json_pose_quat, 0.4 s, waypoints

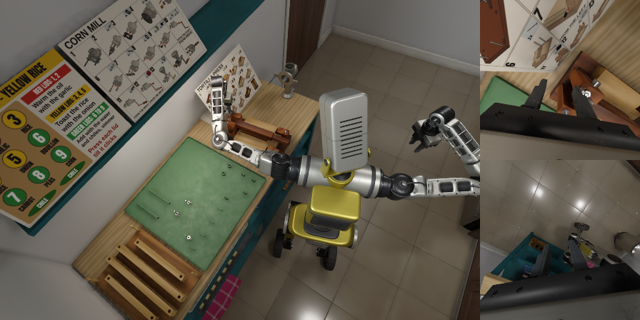R 310 -330 217, 0 1 -100, -91 -42 0, 34. L 401 589 158, 0 -1 -100, 11 -99 1, 50. Base. Camera -470 167 1279, 46 20 -87, 25 -96 -9
{"right": {"position": [0.310, -0.330, 0.217], "rotation": [0.003, -0.842, 0.539, 0.002], "gripper": 0.034}, "left": {"position": [0.401, 0.589, 0.158], "rotation": [0.003, 0.998, 0.057, -0.001], "gripper": 0.050}, "base": [0.000, 0.000, 0.000]}

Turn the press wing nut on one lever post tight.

{"left": {"position": [0.420, 0.562, 0.157], "rotation": [0.000, 0.994, 0.106, -0.001]}}
